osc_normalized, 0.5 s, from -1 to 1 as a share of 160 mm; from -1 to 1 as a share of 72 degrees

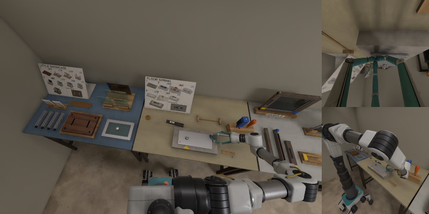R 404 -410 69, 28 76 -59, -78 54 33, 3, tips 0 -7 200, 7 5 199, -8 4 199. Base. Camera 47 -14 1159, 50 0 -87, -1 -100 -1

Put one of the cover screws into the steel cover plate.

[0.002, -0.003, -0.017, 0.000, 0.000, 0.000, 1.00, 0.000, 0.000, 0.000, 0.000, 0.000, 0.000, 0.000, 0.000, 0.000, 0.000, 0.000, 0.000]
